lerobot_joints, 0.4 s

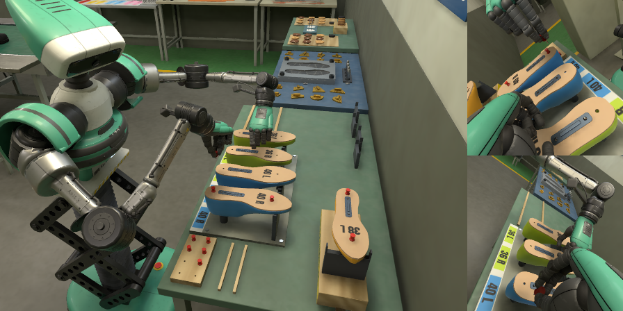R joints 68 27 -48 113 74 -82 -3, 434 36 220, 2 7 -100, 29 96 7, 3, tips 15 37 124, 24 56 125, 7 54 125, -11 43 56, -22 42 51. L joints 79 50 -63 83 109 -83 -61, 529 197 153, -1 1 -100, 1 100 1, 13, tips 17 -27 107, 17 -66 108, 6 -43 74, -10 -40 66, -22 -39 59. Torso joints 235. Base. Camera 705 -804 802, -21 80 -56, 97 23 -3
{"right_j1.pos": 67.9, "right_j2.pos": 27.1, "right_j3.pos": -48.1, "right_j4.pos": 112.6, "right_j5.pos": 74.4, "right_j6.pos": -82.3, "right_j7.pos": -2.7, "right_grip.pos": 3, "right_thumb_x.pos": 15.3, "right_thumb_y.pos": 37.2, "right_thumb_z.pos": 124.2, "right_index_x.pos": 23.8, "right_index_y.pos": 56.4, "right_index_z.pos": 125.2, "right_middle_x.pos": 6.9, "right_middle_y.pos": 53.7, "right_middle_z.pos": 125.4, "right_ring_x.pos": -10.5, "right_ring_y.pos": 42.5, "right_ring_z.pos": 55.9, "right_little_x.pos": -21.9, "right_little_y.pos": 41.6, "right_little_z.pos": 51.3, "left_j1.pos": 78.5, "left_j2.pos": 50.3, "left_j3.pos": -62.8, "left_j4.pos": 83.1, "left_j5.pos": 108.6, "left_j6.pos": -82.8, "left_j7.pos": -61.2, "left_grip.pos": 13, "left_thumb_x.pos": 17.0, "left_thumb_y.pos": -27.1, "left_thumb_z.pos": 106.5, "left_index_x.pos": 17.3, "left_index_y.pos": -66.5, "left_index_z.pos": 107.9, "left_middle_x.pos": 6.0, "left_middle_y.pos": -43.3, "left_middle_z.pos": 73.9, "left_ring_x.pos": -9.7, "left_ring_y.pos": -40.3, "left_ring_z.pos": 65.9, "left_little_x.pos": -21.5, "left_little_y.pos": -38.8, "left_little_z.pos": 59.3, "t1.pos": 234.8, "forward.pos": 0.0, "left.pos": 0.0, "turn_left.pos": 0.0}

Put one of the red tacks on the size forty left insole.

{"right_j1.pos": 65.8, "right_j2.pos": 22.4, "right_j3.pos": -53.9, "right_j4.pos": 109.7, "right_j5.pos": 65.6, "right_j6.pos": -77.5, "right_j7.pos": 0.7, "right_grip.pos": 0, "right_thumb_x.pos": 16.1, "right_thumb_y.pos": 48.9, "right_thumb_z.pos": 120.4, "right_index_x.pos": 22.0, "right_index_y.pos": 50.1, "right_index_z.pos": 122.7, "right_middle_x.pos": 6.4, "right_middle_y.pos": 48.7, "right_middle_z.pos": 122.9, "right_ring_x.pos": -10.6, "right_ring_y.pos": 42.5, "right_ring_z.pos": 55.8, "right_little_x.pos": -21.2, "right_little_y.pos": 40.7, "right_little_z.pos": 51.9, "left_j1.pos": 78.5, "left_j2.pos": 50.3, "left_j3.pos": -62.7, "left_j4.pos": 83.1, "left_j5.pos": 108.7, "left_j6.pos": -82.8, "left_j7.pos": -61.2, "left_grip.pos": 13, "left_thumb_x.pos": 16.9, "left_thumb_y.pos": -27.0, "left_thumb_z.pos": 106.5, "left_index_x.pos": 17.1, "left_index_y.pos": -66.3, "left_index_z.pos": 107.8, "left_middle_x.pos": 5.7, "left_middle_y.pos": -43.2, "left_middle_z.pos": 74.4, "left_ring_x.pos": -9.8, "left_ring_y.pos": -40.0, "left_ring_z.pos": 66.2, "left_little_x.pos": -20.7, "left_little_y.pos": -39.5, "left_little_z.pos": 59.3, "t1.pos": 234.7, "forward.pos": -0.1, "left.pos": 0.0, "turn_left.pos": 0.0}
